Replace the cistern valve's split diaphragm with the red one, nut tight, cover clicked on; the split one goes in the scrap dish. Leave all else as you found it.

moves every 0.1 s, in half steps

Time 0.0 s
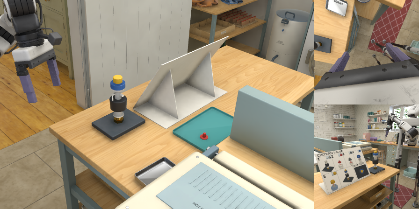C533 R433626450520596482474487404110e382615528

hold
B501497500
B503489500
B505480500
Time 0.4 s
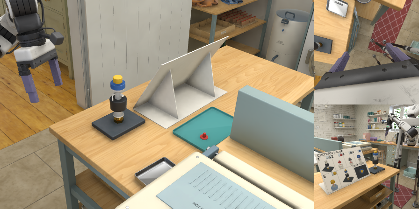C533 R435626449520596482474487404110e384615528

B507472500
B508467500
B508467500
B507472500
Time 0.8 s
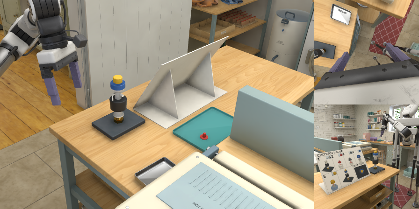C533 R450626447520596482474487404110e397615526

B505480500
B503490500
hold
hold
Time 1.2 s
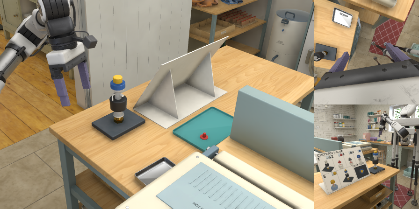C533 R454626447520596482474487404110e403615526

hold
hold
hold
hold
R503506524502498498500
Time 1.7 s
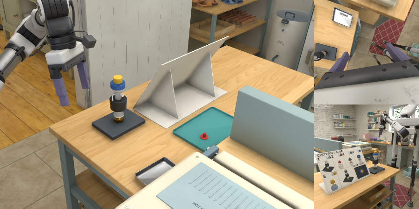C533 R453626447520596482474487404110e403615526

R507512552504492496500e453504520
R510520583508480492500e419494524
R513522601515468487500
R516524613519458479500
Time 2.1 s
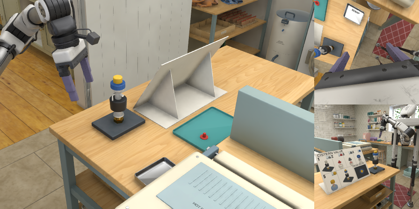C533 R455630463527596491487495401110e389616530

R518524617521452475500
R518524619521450471500e417512514
R518522617520450467500e423520512
R516520617518452463500e425528510
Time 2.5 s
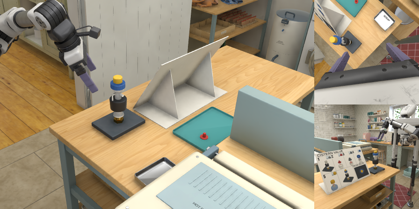C533 R459635488545588518524508403110e371619534

R516520619516454461500e427536508
R516520619514456459500
R516520615512458459500
R515518607510466462500
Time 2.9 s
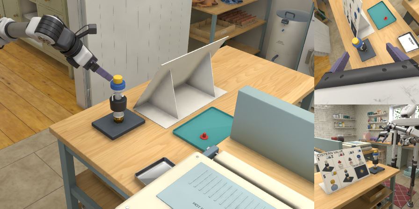C533 R462639511556572541552507415110e357627535

R513516597509476470500
R510514575505486482500
R506510548502494492500
R503506524500498496500
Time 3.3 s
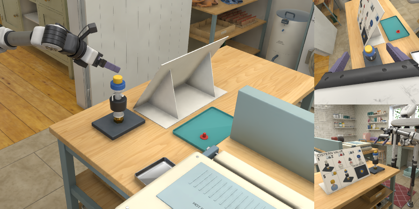C533 R464642530561559553566500425110e350635535

hold
hold
hold
hold
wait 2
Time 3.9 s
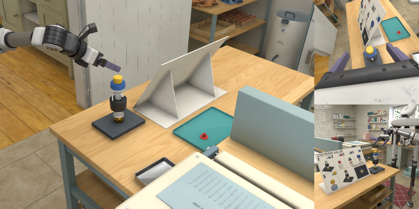C533 R464643531561559553566500425110e350636535

R506518500500500500460
R512540503500500500460
R519556511500500500460
R527560517
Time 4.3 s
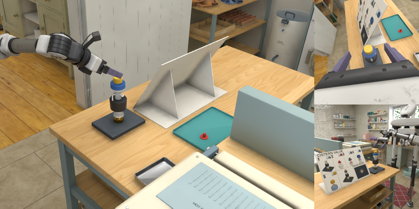C533 R467652533561559553566500425091e351639536

R529552519500500500460
R527540519500500500472
R519526517
R513516513
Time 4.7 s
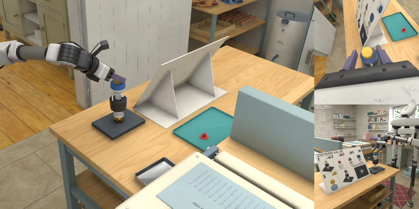C533 R472659536561559553566500425056e354644537

R506508506
R502502502
hold
hold
R500500500500500500465
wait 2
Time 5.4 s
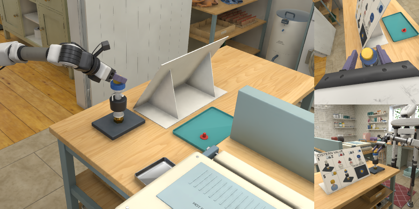C533 R473660537561559553566500425056e355645537

hold
hold
hold
hold
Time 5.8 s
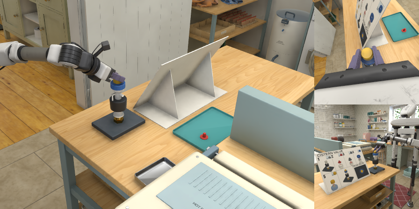C533 R473660537561559553566500425033e355645537

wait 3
R500482500
R500464500
R500452496
R507458488
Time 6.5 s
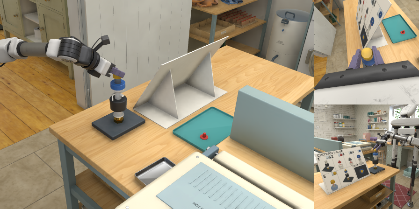C533 R473654537561559553566500425033e355641537

R517472471502502500500
R530490451502508500500
R539508436500520500500
R542524430498530500500
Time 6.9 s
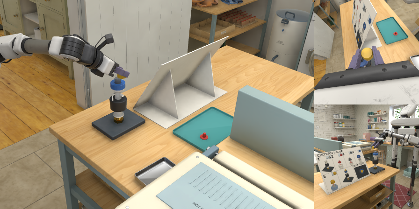C533 R479651527564559549561501421033e363638538

R537542434498536500500
R533556442500536500500
R531564447500538500500
R529566449500538500500
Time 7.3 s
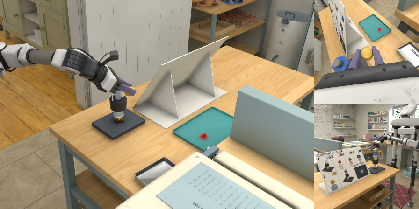C533 R486660516574559534541501409033e365647539

R527566449498538500500
R525566449498538498500
R524566451500536498500e498538498
R524564451500536500500e504530498
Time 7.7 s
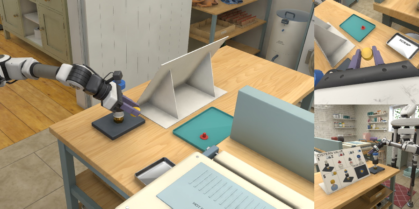C533 R492676504581558509511500401033e365657538

R527566449500536500500e514528497
R527570447498534500500e518530497
R525576447498526500500e528540493
R524578453500516500500
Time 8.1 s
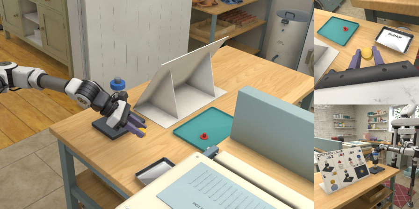C533 R498691493580559490487500401033e369664537

R518576469
R507570486
R500552494
R500534500
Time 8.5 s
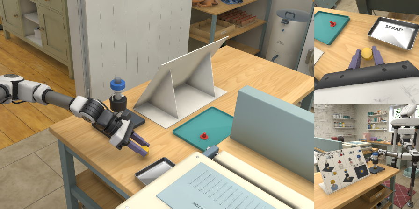C533 R500705488580558487484500401033e372675535

R500524502
R500518500
R500510500
hold
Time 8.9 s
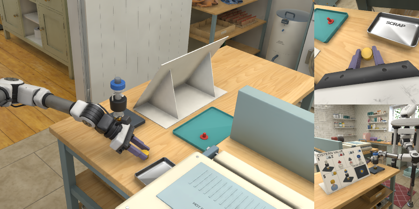C533 R500709489580558488484501401033e371677534

hold
R500500500500500500500
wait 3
R500500500500500500539
hold
hold
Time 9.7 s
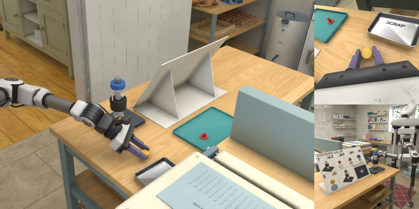C533 R500709489580558488484501401041e371677534

hold
hold
hold
hold
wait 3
